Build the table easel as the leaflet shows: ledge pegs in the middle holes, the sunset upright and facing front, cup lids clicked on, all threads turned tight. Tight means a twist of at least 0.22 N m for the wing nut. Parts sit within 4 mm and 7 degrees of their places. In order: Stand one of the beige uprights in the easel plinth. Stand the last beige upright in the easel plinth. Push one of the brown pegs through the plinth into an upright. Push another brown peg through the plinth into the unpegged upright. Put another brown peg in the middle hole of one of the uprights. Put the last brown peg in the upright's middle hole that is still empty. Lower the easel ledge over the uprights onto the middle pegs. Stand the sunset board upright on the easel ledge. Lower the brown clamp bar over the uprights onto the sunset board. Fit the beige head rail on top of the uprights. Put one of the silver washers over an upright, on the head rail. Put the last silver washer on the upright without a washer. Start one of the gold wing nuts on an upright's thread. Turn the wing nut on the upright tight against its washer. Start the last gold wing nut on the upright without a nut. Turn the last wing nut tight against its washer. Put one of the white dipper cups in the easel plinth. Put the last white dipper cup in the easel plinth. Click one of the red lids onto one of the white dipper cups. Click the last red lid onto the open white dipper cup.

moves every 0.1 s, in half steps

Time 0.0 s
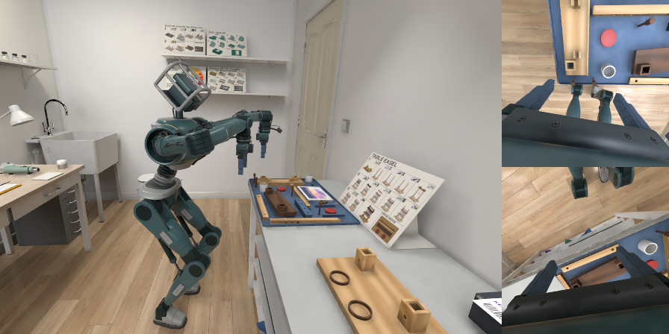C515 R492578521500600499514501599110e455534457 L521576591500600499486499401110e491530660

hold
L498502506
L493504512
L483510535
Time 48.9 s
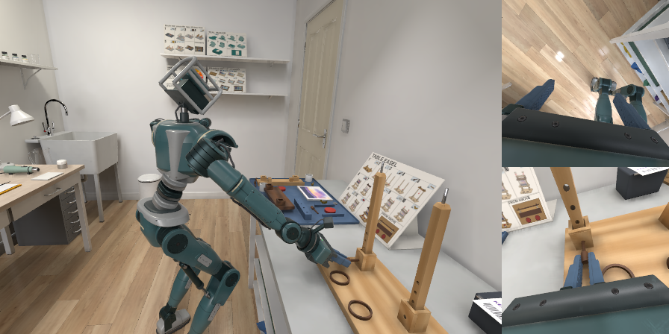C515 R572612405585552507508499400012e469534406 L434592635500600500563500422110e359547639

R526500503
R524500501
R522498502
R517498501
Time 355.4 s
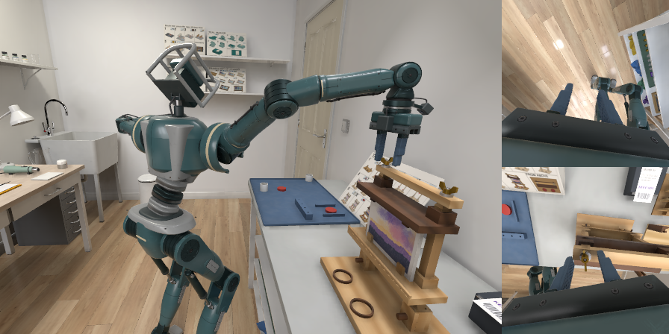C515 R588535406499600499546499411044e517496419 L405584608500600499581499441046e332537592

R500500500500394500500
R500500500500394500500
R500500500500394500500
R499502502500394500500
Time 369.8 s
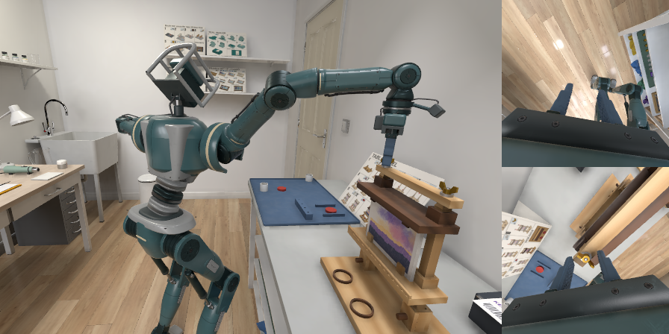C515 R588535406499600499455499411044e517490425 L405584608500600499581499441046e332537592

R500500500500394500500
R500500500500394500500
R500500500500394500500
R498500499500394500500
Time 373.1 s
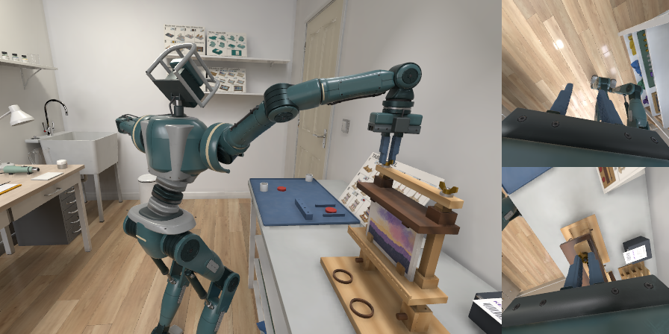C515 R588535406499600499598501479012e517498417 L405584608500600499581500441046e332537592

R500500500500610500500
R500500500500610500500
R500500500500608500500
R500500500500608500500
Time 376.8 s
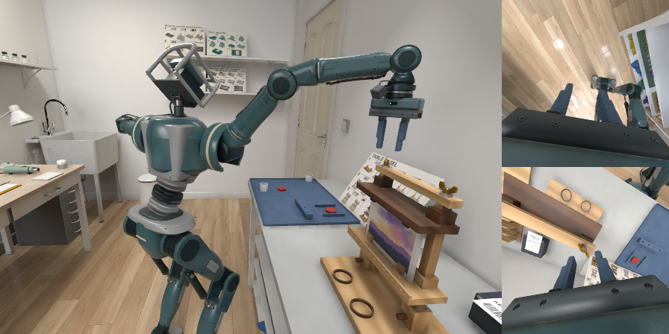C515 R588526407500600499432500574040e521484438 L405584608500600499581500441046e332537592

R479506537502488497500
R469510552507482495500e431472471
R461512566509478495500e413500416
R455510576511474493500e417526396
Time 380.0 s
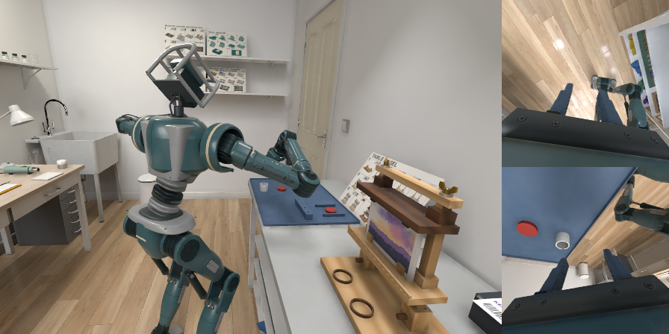C515 R522586547462585535433500426066e549569459 L405584608500600499581500441046e332538592

R495560590503470505500
R495560587503470505500
R495554580505472504500
R498546570503476502500
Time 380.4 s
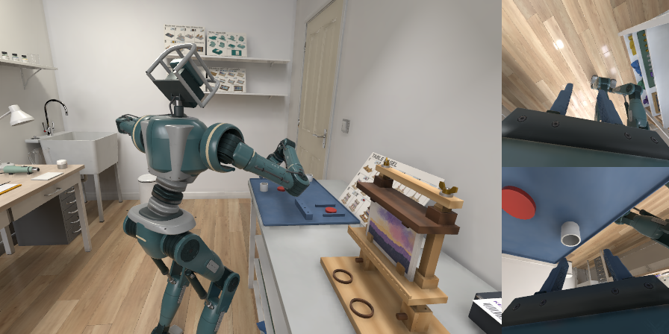C515 R520600568451583526453500412066e546577480 L405584608500600499581500441046e332538592

R500532548502484501500
R500520526502492501500
R501508508
hold
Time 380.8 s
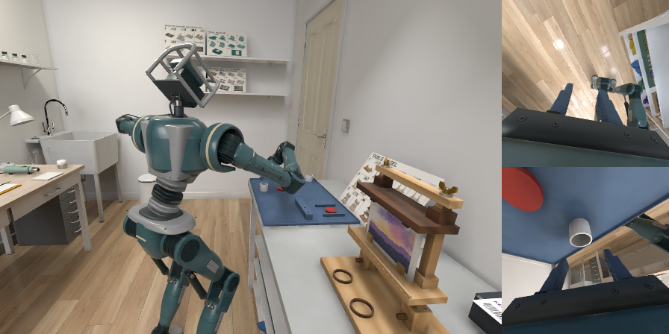C515 R520603573449582523459500409066e543578488 L405584608500600499581500441046e332538592

hold
R501502498500500500500
hold
R500500500
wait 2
R502504501
R502512501
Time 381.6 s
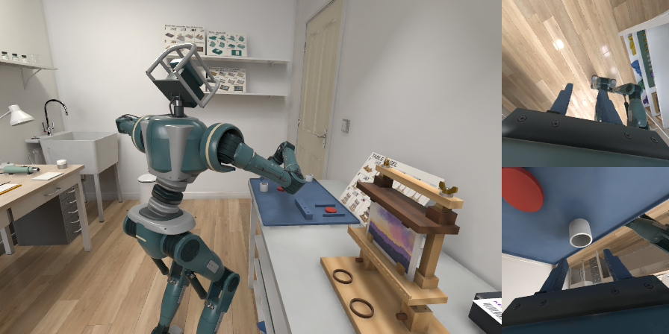C515 R520603573449582523459500409066e543578488 L405584608500600499581499441046e332538592

R503524500
R504534501
R504538501502502501500
R502538501
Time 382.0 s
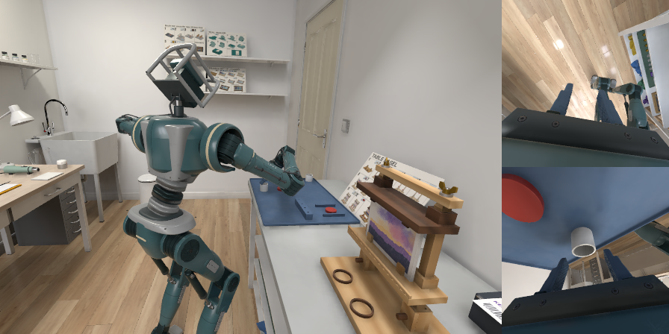C515 R521610573448582524458500409066e542580487 L405584608500600499581499441046e332538592

R501530498
R500520500
R500514500
hold
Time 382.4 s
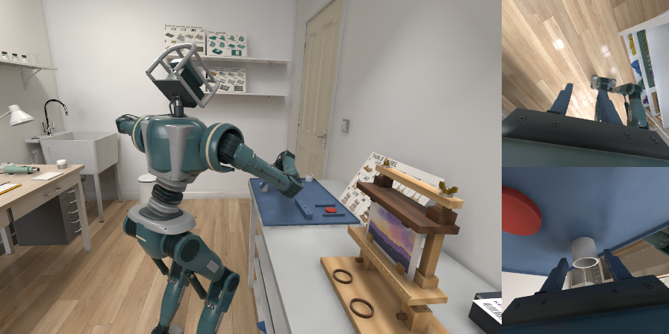C515 R521615573448582524458500409066e541582486 L405584608500600499581499441046e332538592

R500502500
R500500500500500500460
R500500500500500500460
R500500500500500500460
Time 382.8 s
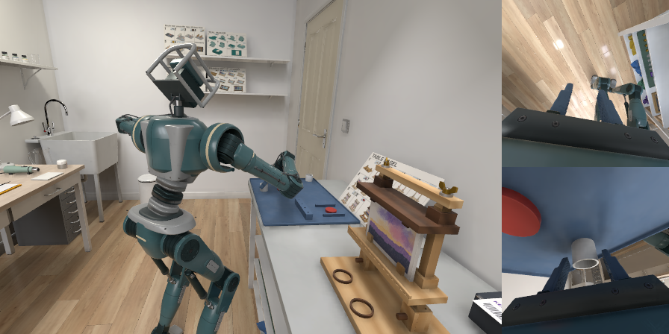C515 R521615573448582524458500409056e541582486 L405584608500600499581499441046e332538592

R500500500500500500460
R500500500500500500460
R500500500500500500490
R500500500500500500490
R500500500500500500490
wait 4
R500496500
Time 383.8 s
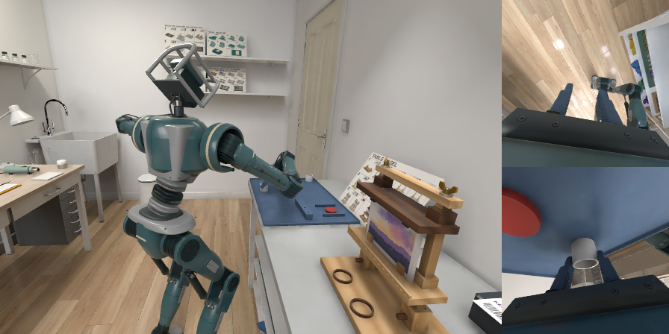C515 R521615573448582524458500409042e541582486 L405584608500600499581499441046e332538592

R500488500
R500474500
R500464497
R502456484500506497500
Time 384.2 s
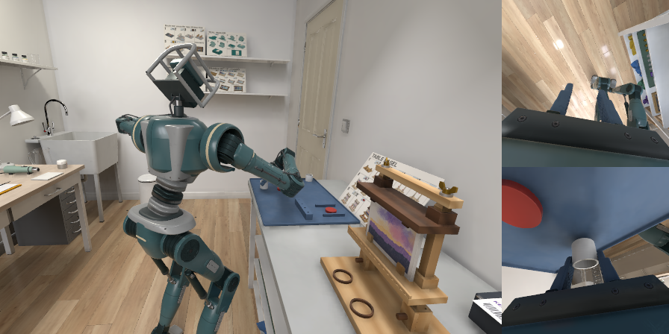C515 R521610573448582524458500409042e542580486 L405584608500600499581499441046e332538592

R508456468500512497500
R516460441500520500500
R520470419500528503500
R523480403500534503500
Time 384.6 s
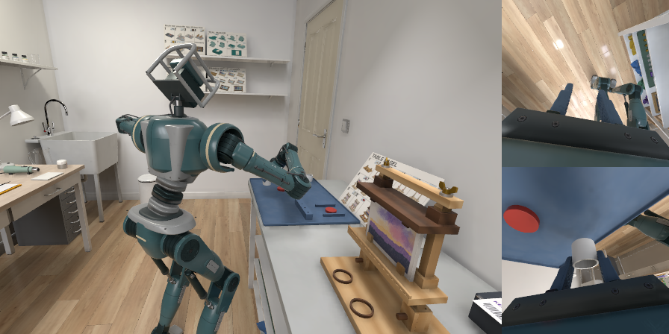C515 R524602561453582532444501417042e546577471 L405584608500600499581499441046e332538592

R525486397499536502500e501472363
R526492396499536502500e495448358
R527498399500536500500
R523500413500530500500
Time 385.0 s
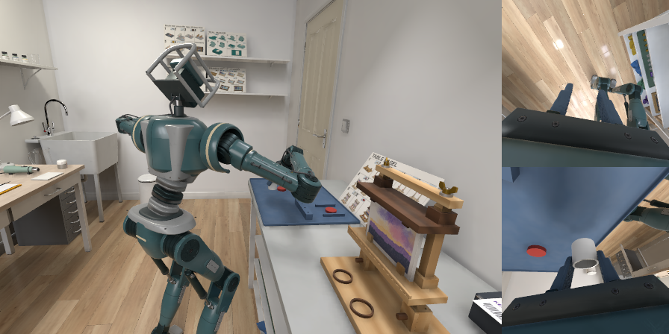C515 R530600539464582544424501435042e546565440 L405584608500600499581499441046e332538592

R519500428499524502500
R515500436499520502500
R515500430500522500500e470306464
R522500418500528500500e450326470
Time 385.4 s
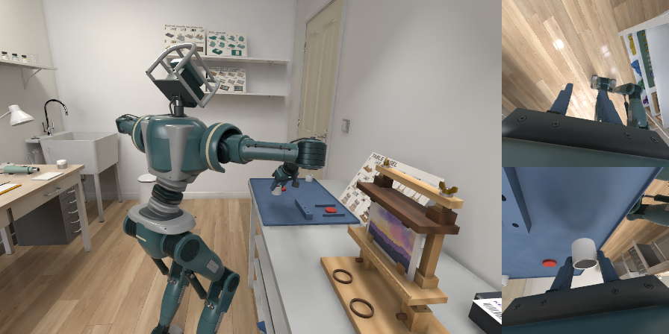C515 R532601523471582549414500449042e542530426 L405584608500600499581499441046e332538592

R532496405501536498500e431366468
R532498398501538498500
R530500394500538500500
R530500391499536502500
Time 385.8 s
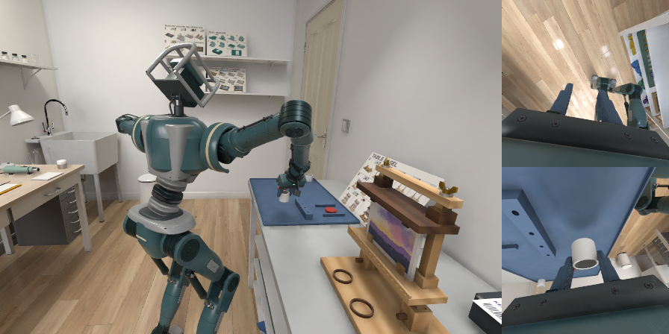C515 R539600502486582556403501475042e525507417 L405584608500600499581499441046e332537592

R528500390499536502500
R527502391499536502500
R527502391497536500500
R528502390497536500500e418498466
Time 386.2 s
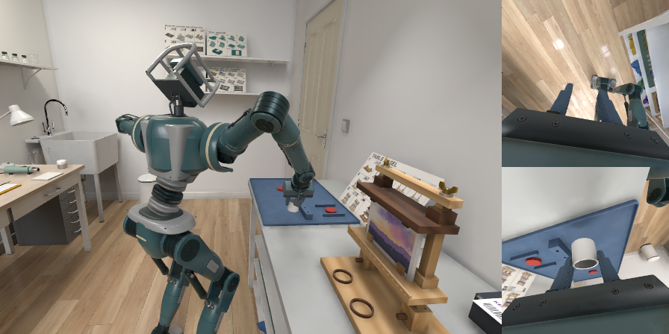C515 R544600481499581558400500499042e506504407 L405584608500600499581499441046e332537592

R528500390500538500500
R528500390500538500500
R528500390499536502500
R528502390499536502500
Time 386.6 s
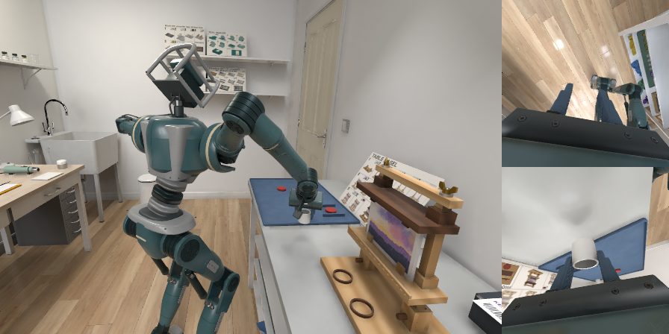C515 R551600455517582555405500530042e491505401 L405584608500600499581499441046e332538592

R528502390500536500500e470490499
R528500390500538500500e498468516
R528500390497538500500e509468520
R530500388497536500500e505486509
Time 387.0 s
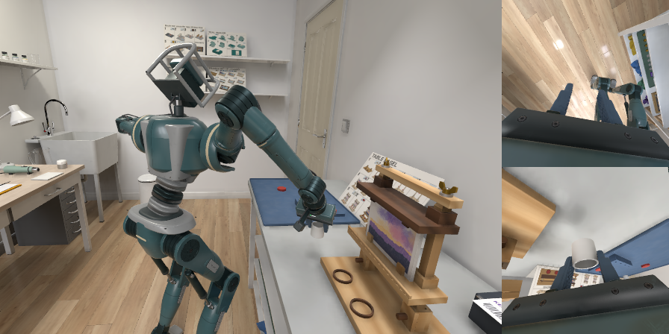C515 R557600431532582548417499556042e488501403 L405584608500600499581499441046e332538592

R527504389500536500500e498506496
R527510389500538500500
R525516395498536499500
R523520403498532499500
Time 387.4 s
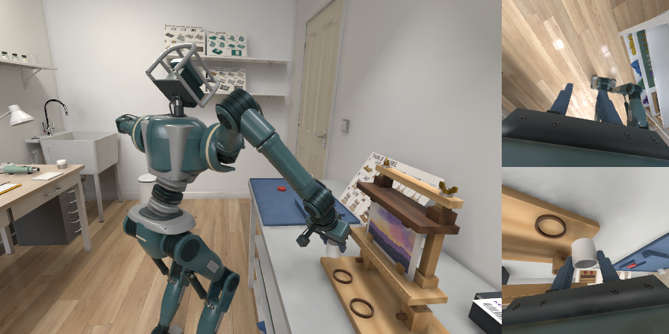C515 R563602407543582538435500576042e488504401 L405584608500600499581499441046e332538592

R518518425500526500500
R512512453500516500500
R506506477500508500500
hold
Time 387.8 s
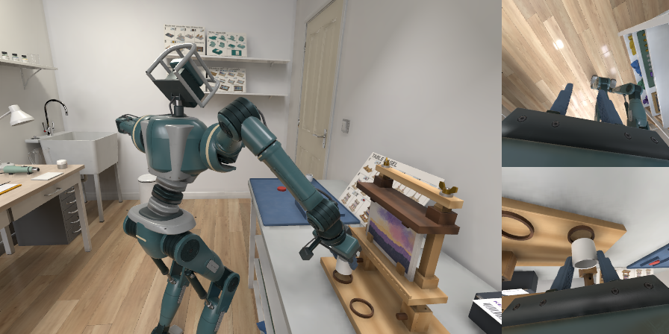C515 R566605395548582532446499584042e489508399 L405584608500600499581499441046e332538592

hold
hold
hold
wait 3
R500502500499500494500
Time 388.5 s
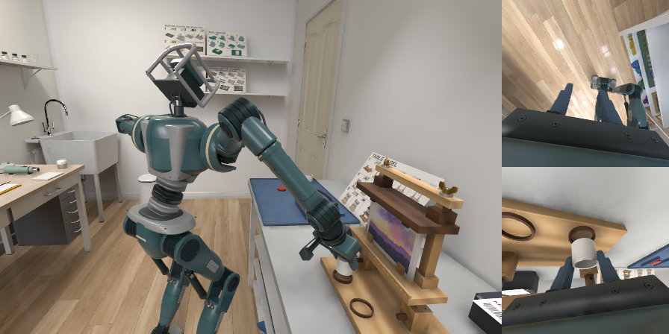C515 R566605395548582531446499584042e489508399 L405584608500600499581500441046e332538592

R498506499499500489500
R497512500501500483500
R497516500500498480500e465536483
R498514499501500486500e480524490
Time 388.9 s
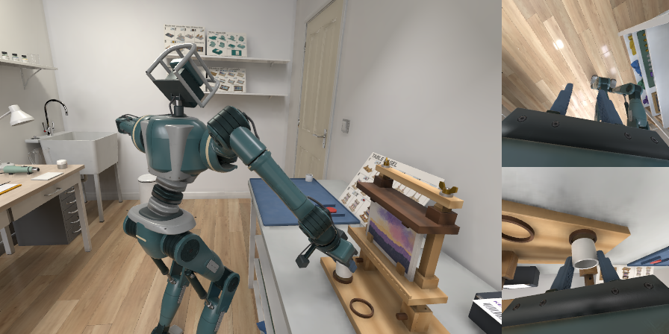C515 R565607395557576532446506584042e483514396 L405584608500600499581499441046e332538592

R497510500e494512495
R497506500e498504499
R497504500e500500500
R498502499500500503500e510492503
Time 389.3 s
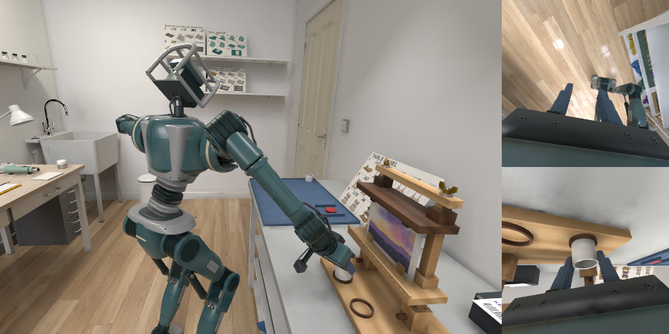C515 R565609395559574532446507584042e482515396 L405584608500600499581499441046e332538592

R498502499499500507500
R501504498497500513500
R504504501499500517500
R504502501499500514500
